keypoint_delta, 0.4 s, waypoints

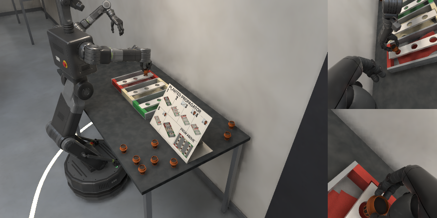R -143 1051 1997, 0 100 0, 74 0 68, 28, tips 15 24 125, 24 66 126, 6 68 125, -10 42 58, -22 41 52. L -380 824 2204, 0 100 -1, -81 0 58, 72, tips 15 -3 124, 24 -90 126, 6 -90 125, -10 -40 66, -21 -39 60. Base. Camera 1157, 0 59 81, 100 -1 0

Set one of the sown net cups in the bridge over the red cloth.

R500503500511500510488500490t500506498i499497499m500496499r500500499l500500500 L500500500504500497496500502t500500500i500499500m500499500r500500500l500500500 B500500500
